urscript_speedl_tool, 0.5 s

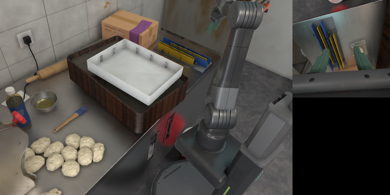R 426 632 1239, -13 98 11, -72 -2 -70, 52. Base. Camera 1766, 6 69 72, 100 -8 0

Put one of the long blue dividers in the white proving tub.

speedl(in_tool([-0.227, -0.108, 0.089, -0.05, -0.40, -0.23]), a=5)
rq_move(225)
set_base([0.000, 0.000, 0.000])
